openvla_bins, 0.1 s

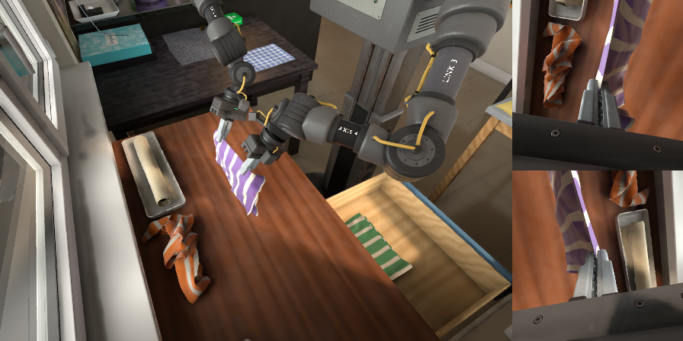R -112 -103 911, -33 89 31, -74 -4 -68, 2. L -31 -1 824, -54 63 55, 73 4 68, 2. Camera 1606, -1 -65 -76

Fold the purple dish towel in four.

128 128 128 128 128 128 0 128 128 128 128 128 128 0
